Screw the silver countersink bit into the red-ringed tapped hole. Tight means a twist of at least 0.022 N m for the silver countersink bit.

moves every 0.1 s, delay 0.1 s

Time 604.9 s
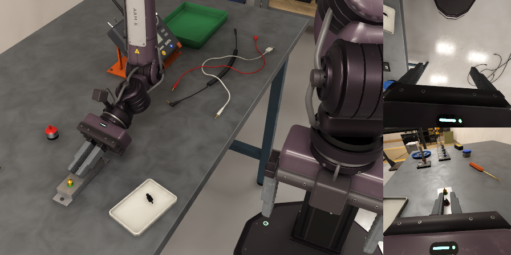C543 R437672399447535422417500556013e474577475 L538609324500600500591500458110e610534348

R504498495 L502499501
R507499497
R510498505
R513498511500500500503
R509499510 L503499501
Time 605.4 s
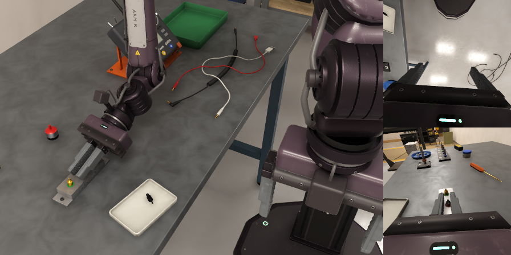C543 R439672401447534423418499557014e474577475 L537609324500600500591500458110e610534347

R503499506
hold
R499499502
hold
R500500500 L501500500
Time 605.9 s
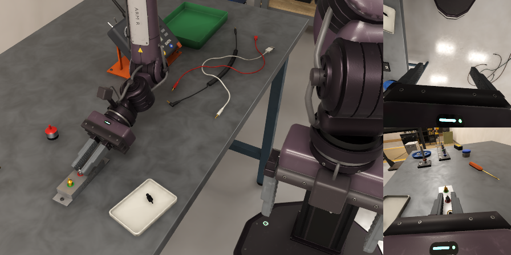C543 R440672402447534423418500557017e474576475 L538609324500600500591500458110e610534348

hold
hold
hold
hold
hold
R502499500500492500500
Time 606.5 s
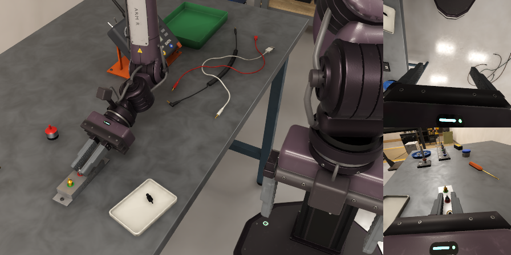C543 R440672402447534423418500557017e474576475 L538609324500600500591500458110e610534348

R502499500499485500500 L502500501
R502499501499483500500
R502499500500483500500
R502498500500483500500
R502498500500483500500
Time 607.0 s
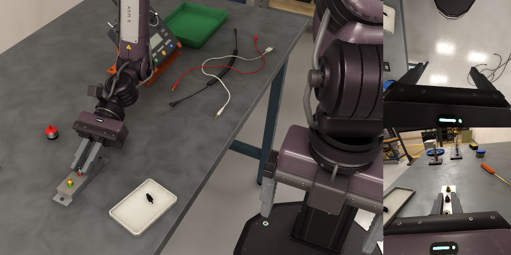C543 R440672402470534411405500532017e474576475 L538609324500600500591500458110e610534347

R502498500500484500500
R502499500500485500500
R502499501500490500500
hold
hold
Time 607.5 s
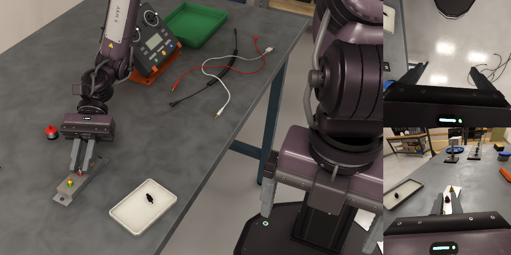C543 R440672402493534406400500508017e474578476 L538609324500600500591500458110e610534347

R502499500500500500483
hold
hold
hold
hold
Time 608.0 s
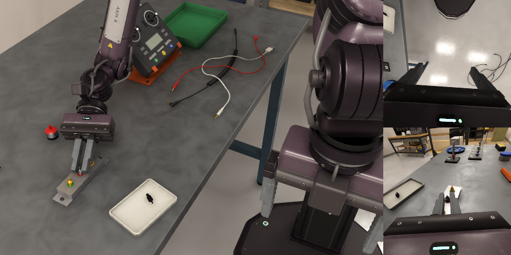C543 R440672402493534406400501507009e474578476 L538609324500600500591500458110e610534347

hold
R501499501500501501500
R501499501500507501500
R501499501500514500500
R501499501500517500500
R501499501500517500500
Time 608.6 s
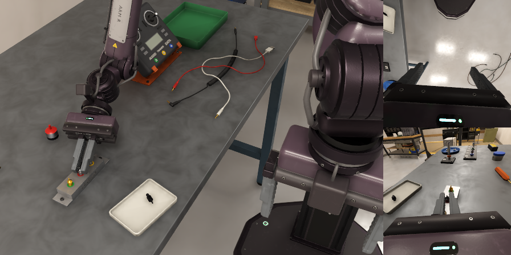C543 R440672402479534408402500522009e474576475 L538609324500600500591500458110e610534347

R501499501500516499500
R501499501500516499500
R501499501500517500500
R501499501500516500510
R501499500500509500507
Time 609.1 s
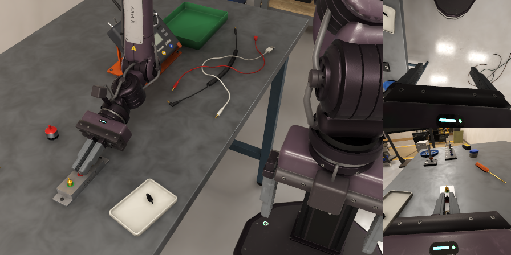C543 R440672402451534420415500552009e474576475 L538609324500600500591500458110e610534347

hold
hold
hold
hold
hold
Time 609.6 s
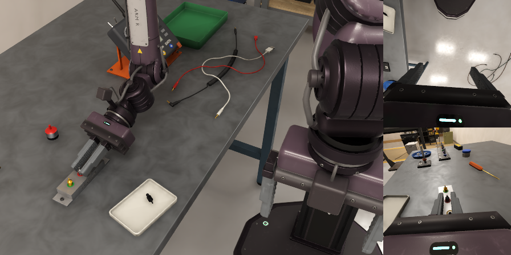C543 R440672402447534422417500556016e474577475 L538609324500600500591500458110e610534347

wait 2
R501490501500500500504
R502480501
R505469502
R509461503
R516460506
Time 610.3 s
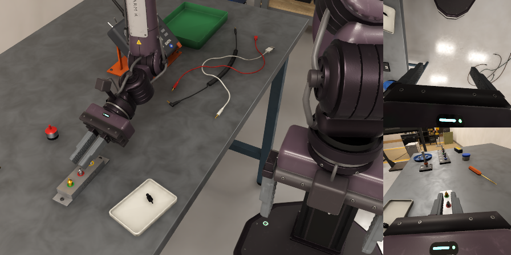C543 R441659403447534423417500557020e473563472 L538609324500600500591500458110e610534347

R521464509
R523473509
R521482508
R512491505
R504497502
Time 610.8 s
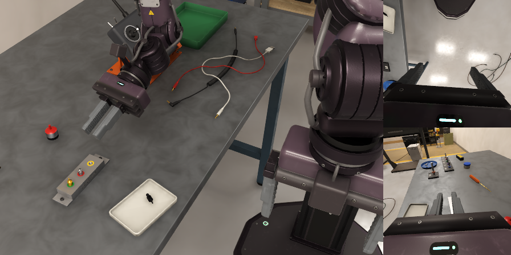C543 R451647406447535423418500557020e475551468 L538609324500600500591500458110e610534347

hold
hold
hold
hold
R503499501
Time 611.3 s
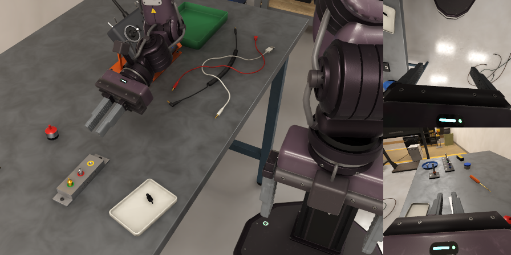C543 R451647407447534422417500556020e475551468 L538609324500600500591500458110e610534347

hold
hold
R502499500
hold
hold
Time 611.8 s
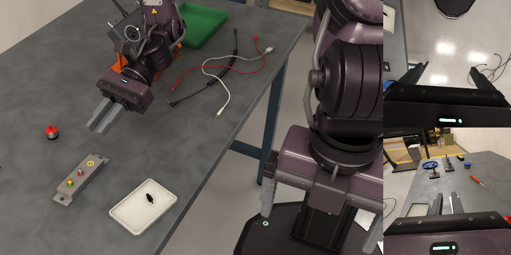C543 R452647406447534422417500556020e475552468 L538609324500600500591500458110e610534347

hold
hold
hold
hold
hold
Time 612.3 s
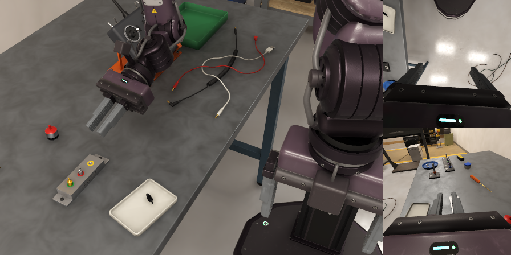C543 R452647406447534422417500556020e475552468 L538609324500600500591500458110e610534347

done
